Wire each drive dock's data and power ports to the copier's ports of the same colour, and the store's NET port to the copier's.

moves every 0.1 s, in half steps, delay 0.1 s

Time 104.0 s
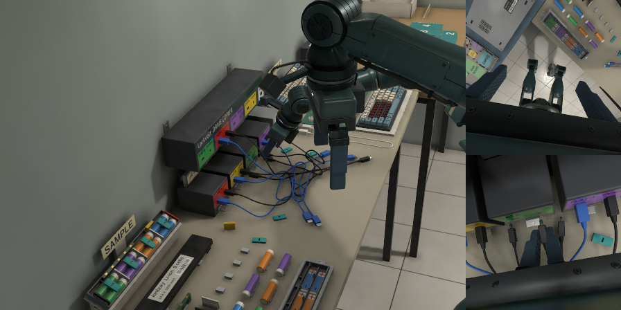C531 R506718605453586521542501591011e605654591 L525617427501600500494500600110e586585388

hold
hold
R493498503
R487498506
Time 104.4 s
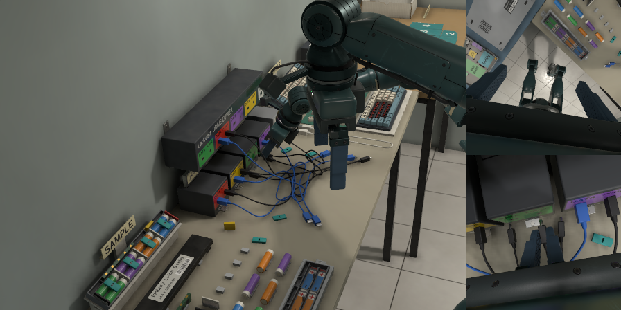C531 R506719605453586521542501591011e605654591 L525617427501600500494500600110e586585389

R484498507
R486498508501500503500
R486498508
R484500507502500504500e488498497
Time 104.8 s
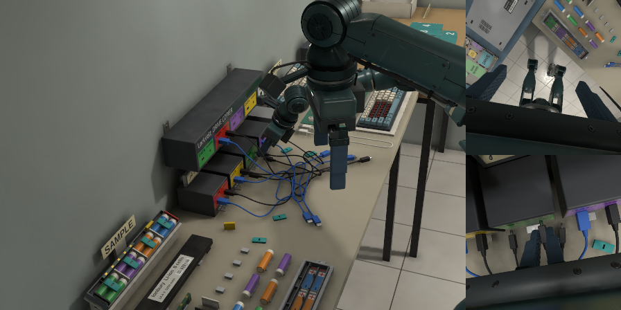C531 R503718607453586521542501591011e602655590 L525617427501600500494500600110e586585389

R484500507
R489498507
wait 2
R483498509503500507500
R479498511502500508500
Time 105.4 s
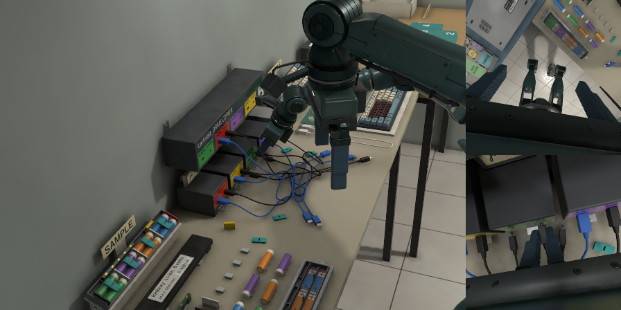C531 R502718607453586521542500591011e601654590 L526617427500600500494500600110e586585388

R479498511
hold
hold
R495498504501502503500
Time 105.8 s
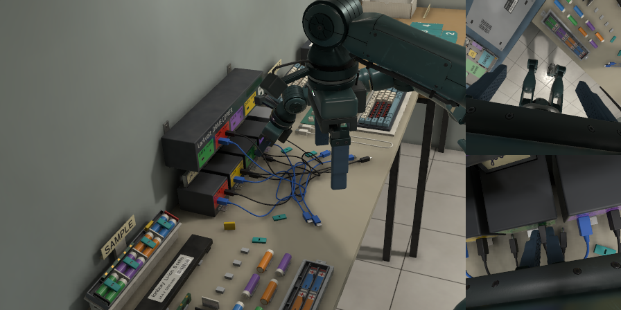C531 R501718607452585521541501591011e601655589 L526617427500600501494500600110e586585388

R503498499500502500500
R505498499
R505498499500500500500
hold
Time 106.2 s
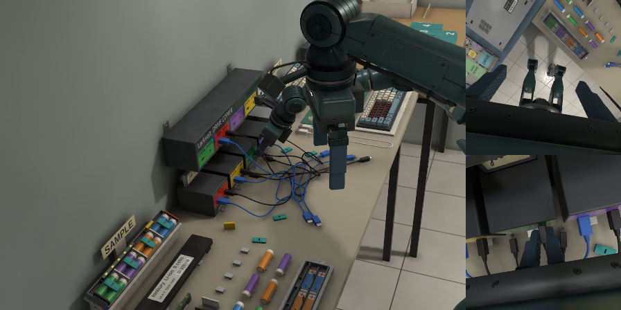C531 R501718607453586521542501591011e601655590 L525617427501600500494500600110e586585388

hold
R504498498501500498510
R505498499501500498509
hold
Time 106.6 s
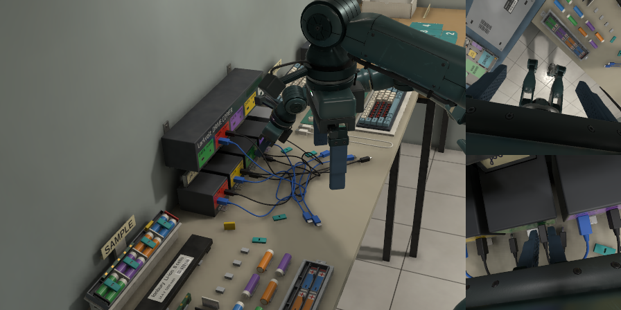C531 R502718607453586521542500591019e601655590 L525617427501600500494500600110e586585388

hold
R500500500
R500488500
R503478499
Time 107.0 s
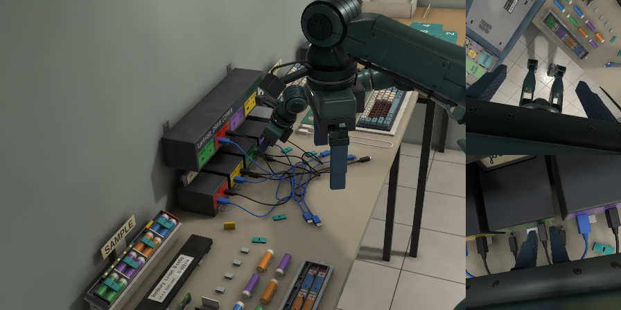C531 R502718607453586521542500591020e601654590 L525617427501600500494500600110e586585388

R503474499
R504478500500500500503
R515492509498506499500
R528506519498512499500
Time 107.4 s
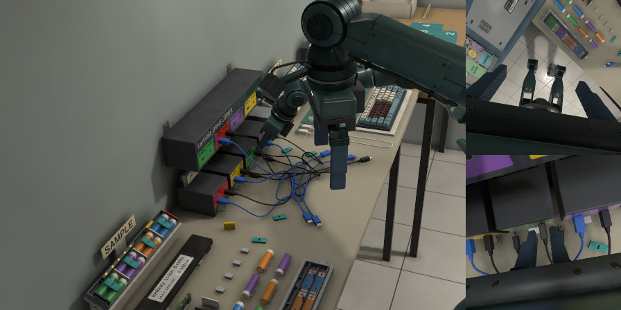C531 R503713607453586521542500591023e603653590 L525617427501600500494500600110e586585388

R532514524498512499500
R528514519501508498500
R516508512
hold
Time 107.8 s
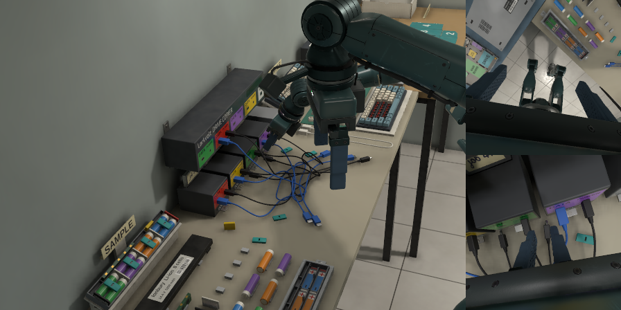C531 R509716612456586524549500587023e607652591 L525617427501600500494500600110e586585388

hold
hold
R496516502499500502496
R495530504
R493536503498498499500
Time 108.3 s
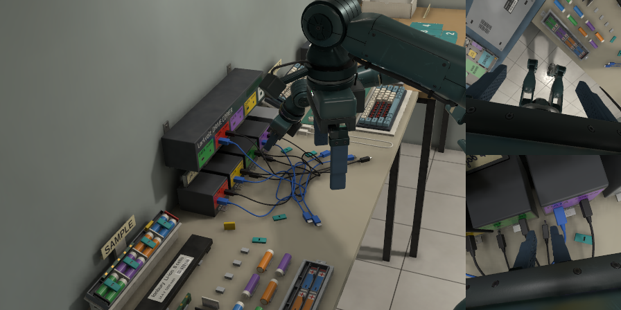C531 R509717612455586524549501587019e607652591 L525617427501600500494500600110e586585388

R493532503
R496528502
R500526500
R500522500
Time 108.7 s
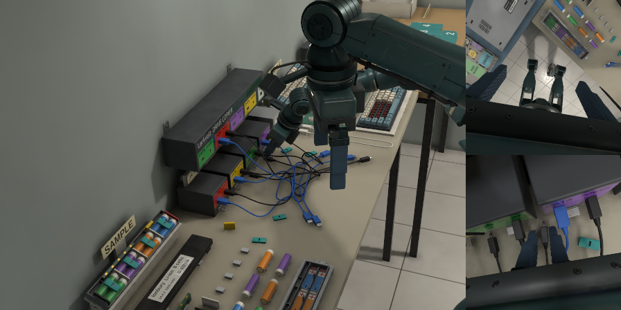C531 R508724613456587523548501588019e604654590 L525617427501600500494500600110e586585388

R502518501
R500512500
R500504500
hold
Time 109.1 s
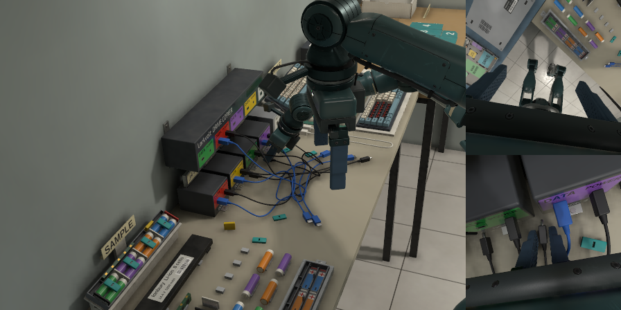C531 R508727613456586523548501588019e603655590 L525617427501600500494500600110e586585388

R500502500500500500481
hold
hold
hold
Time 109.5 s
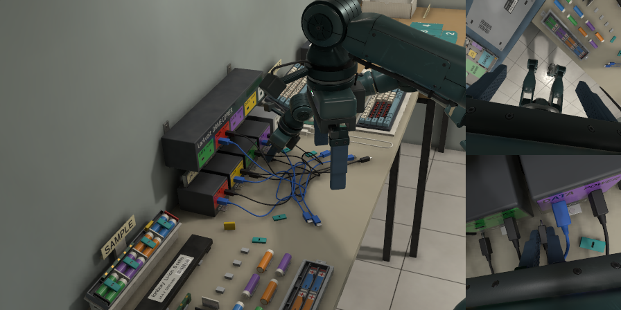C531 R508727613456586524548501588011e603655590 L525617427501600500494500600110e586585388

hold
hold
R498484499
R499462497
R501434498
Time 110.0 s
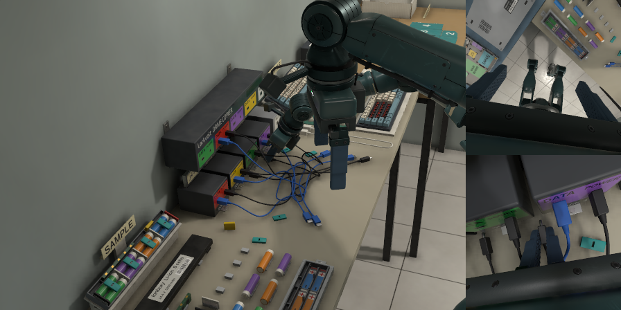C531 R508727613456586523548501588011e603655590 L525617427501600500494500600110e586585388

R502416492500498500500
R494406483499494502500
R485406475499494502500
R478406471502494501500
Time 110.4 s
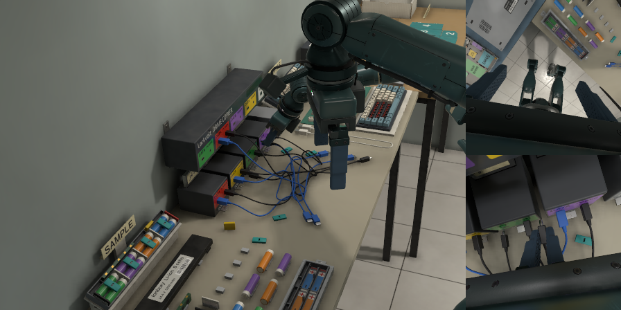C531 R508710611455586522546501589011e607652591 L525617427501600500494500600110e586585388

R475406469502494501500
R471416471500494500500
R468432476500496500500
R468466490e467496492
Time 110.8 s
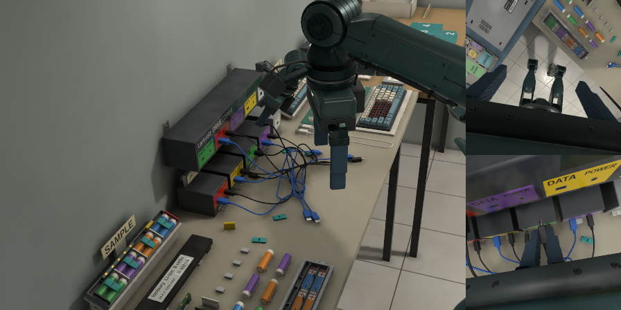C531 R503691605453586521542501591011e604651590 L525617427501600500494500600110e586585389

R474498501e474496494
R485510505
hold
R500500500
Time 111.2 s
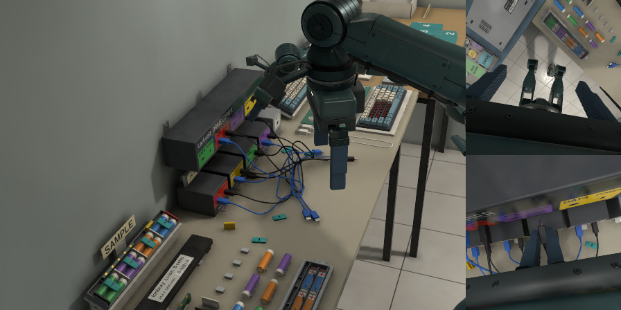C531 R498687604453586521542501591011e598650589 L525617427501600500494500600110e586585388

hold
hold
R493500503
R485498505
R482498508
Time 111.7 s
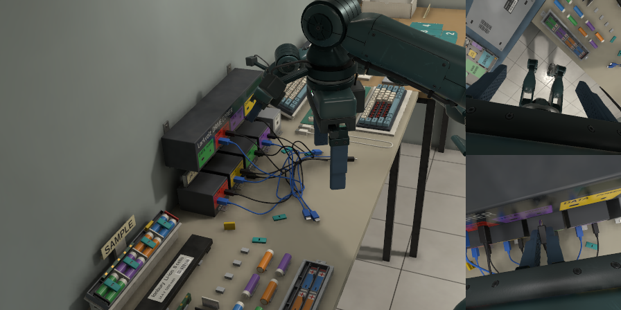C531 R497688604453586521542501591011e598650589 L525617427501600500494500600110e586585389

R483500509
R484500507502500501500
R484498507502500504500
R484498507
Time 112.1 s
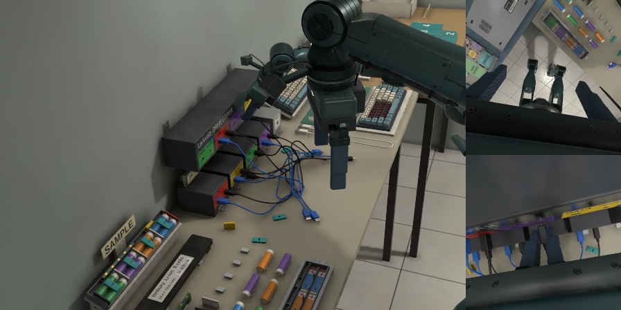C531 R494688605454586520542501591011e594651587 L525617427500600500494500600110e586585388

hold
hold
R483498509503500507500
R477498512504500509500
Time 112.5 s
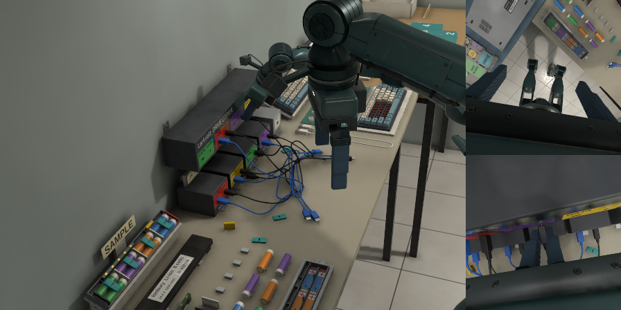C531 R494688605454586520542501591011e594651587 L526617427500600500494500600110e586585388

R478498510
hold
hold
R492498505502500504500
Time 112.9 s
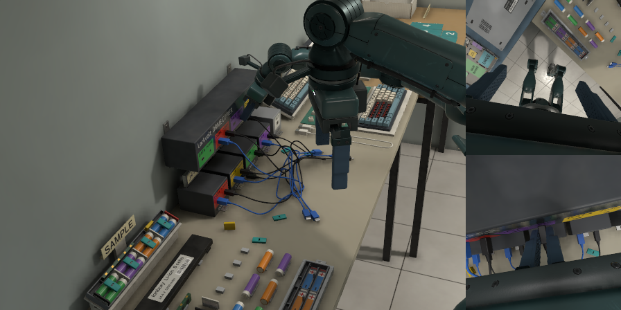C531 R493688606453586521542501591011e593651587 L526617427500600501494499600110e586585388

R502498501500500500500
R503498499
hold
hold
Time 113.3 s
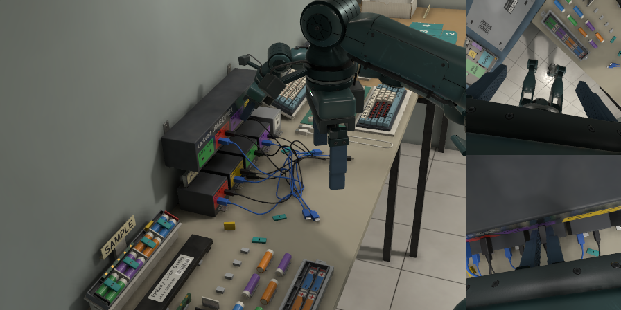C531 R493688606453586521542501591011e593651587 L525617427501600500494500600110e586585389

hold
R503498499500500500510
R503498499500500500509
hold
hold
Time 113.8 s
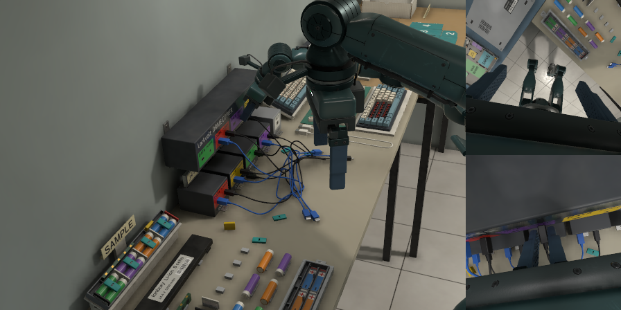C531 R493687606453586521542501591019e593651587 L525617427501600500494500600110e586585388

R500500500
R501490498
R503478499
R503474499
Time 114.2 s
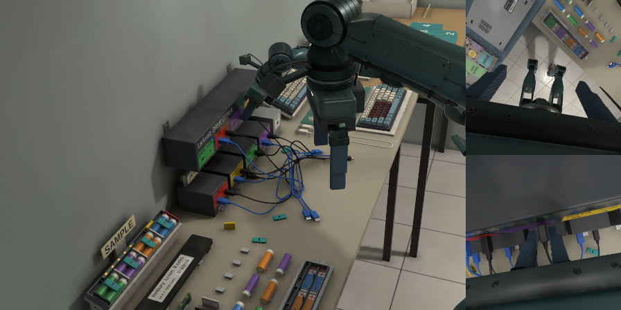C531 R494687606453586521542501591020e594651587 L525617427501600500494500600110e586585388

R505478496
R510484483
R517492468500502500500
R527500446500504500500
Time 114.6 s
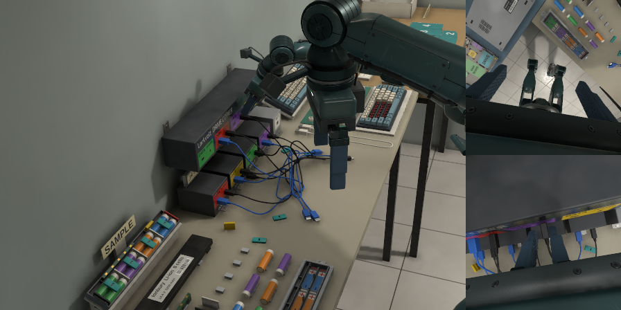C531 R495682604453586521542501591020e594650588 L525617427501600500494500600110e586585388

R538508432500506500500
R539530430498506499500
R534554439498506499500
R522578459498506499500
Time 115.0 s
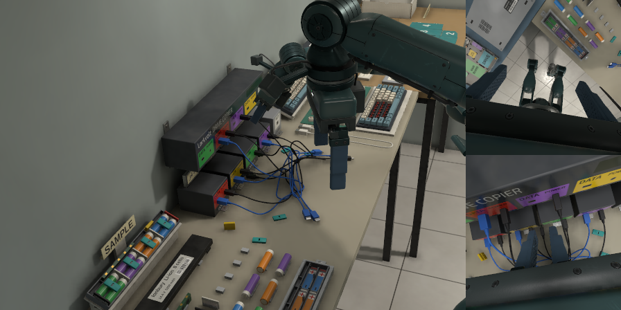C531 R502684591454586522545501589020e601650590 L525617427501600500494500600110e586585388

R512590479498506499500
R503598495
R492596502
R474578512
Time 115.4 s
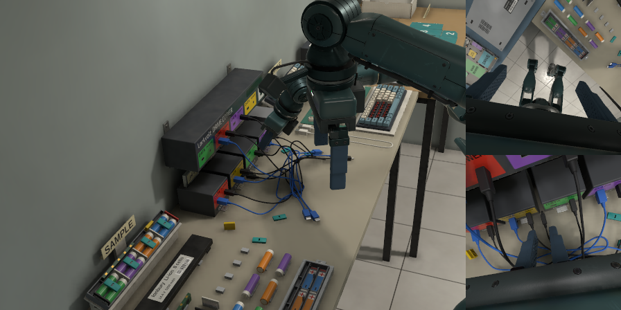C531 R504702586455586524549501587020e602652590 L525617427501600500494500600110e586585389

R458556519e462516486
R458532519e462506486
R468516514e468508488
R484506507e485508494
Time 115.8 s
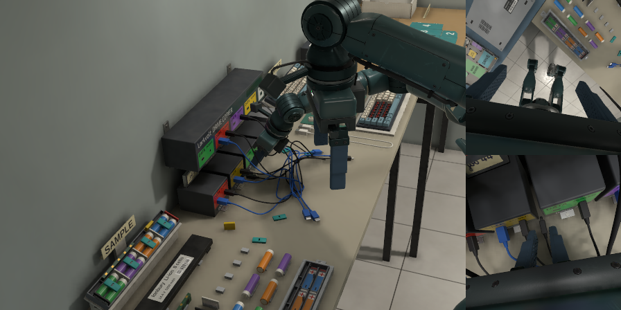C531 R497715589455586523548501587020e596655588 L525617427501600500494500600110e586585388

Re497504498
hold
hold
R497514501
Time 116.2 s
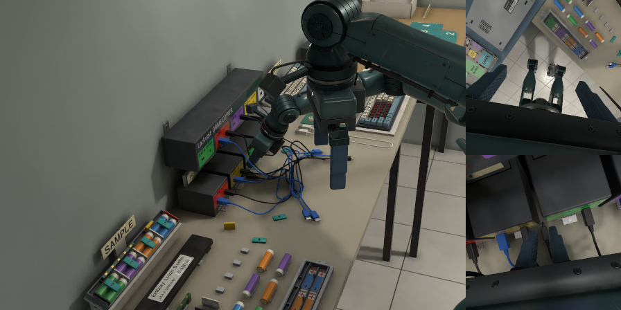C531 R495716590455586524548501587020e594656587 L525617427501600500494500600110e586584388

R495528501502498501500
R495536501
R497532501501498498500
R497528501
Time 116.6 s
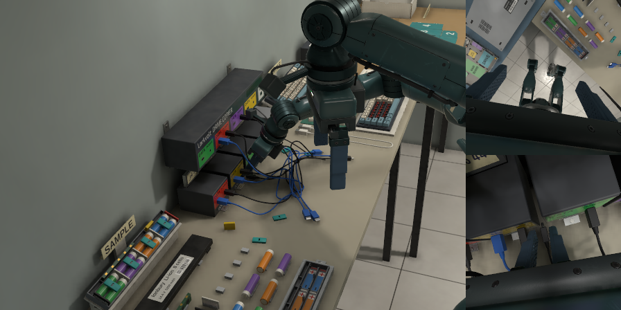C531 R495721590455586524548501588020e593658586 L525617427501600500494500600110e586585388

R499524502
R500520500
R500524500500500500500
R502524501501500498480
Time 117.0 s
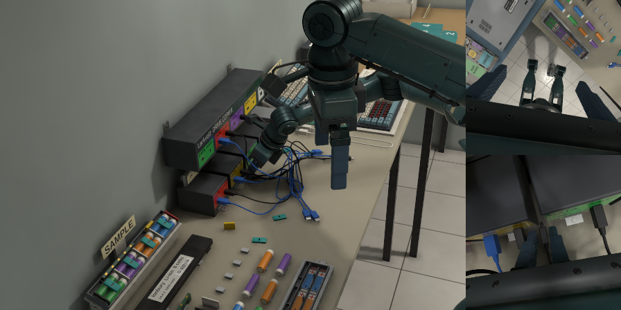C531 R494724590454586524547501588019e592659586 L526617427500600501494499600110e586584388

R502524501
hold
hold
hold
